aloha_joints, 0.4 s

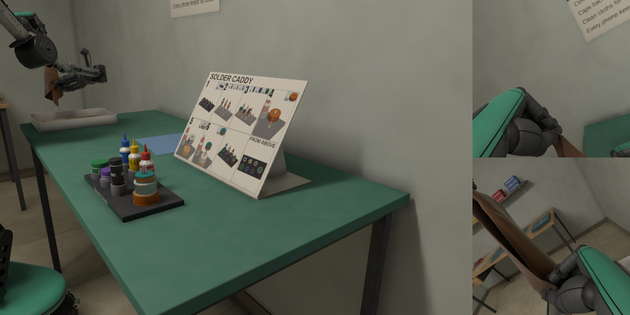R joints 29 11 -10 51 94 -78 -19, 490 -60 196, -46 84 -28, 87 49 1, 0, tips 14 42 125, 21 51 126, 3 47 125, -13 47 122, -27 49 110. L joints 71 47 -83 119 11 -42 81, 509 -9 391, 44 -41 -80, -76 30 -57, 0, tips 11 -44 124, 21 -49 125, 4 -51 127, -12 -47 122, -28 -49 109. Torso joints 458. Base. Camera -794 -1180 334, 93 22 -30, 24 -97 0
[1.234, 0.828, -1.450, 2.085, 0.199, -0.738, 1.407, 0.00, 0.011, -0.044, 0.124, 0.021, -0.049, 0.125, 0.004, -0.051, 0.127, -0.012, -0.047, 0.122, -0.028, -0.049, 0.109, 0.502, 0.197, -0.171, 0.896, 1.645, -1.369, -0.338, 0.00, 0.014, 0.042, 0.125, 0.021, 0.051, 0.126, 0.003, 0.047, 0.125, -0.013, 0.047, 0.122, -0.027, 0.049, 0.110, 0.458, 0.000, 0.000, 0.000]

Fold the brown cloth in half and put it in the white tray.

[1.235, 0.828, -1.450, 2.085, 0.199, -0.738, 1.407, 0.00, 0.019, -0.076, 0.106, 0.019, -0.029, 0.115, 0.005, -0.037, 0.119, -0.012, -0.047, 0.122, -0.028, -0.050, 0.109, 0.502, 0.197, -0.171, 0.897, 1.644, -1.368, -0.338, 0.00, 0.020, 0.077, 0.105, 0.019, 0.029, 0.115, 0.005, 0.037, 0.119, -0.013, 0.047, 0.122, -0.027, 0.049, 0.110, 0.458, 0.000, 0.000, 0.000]
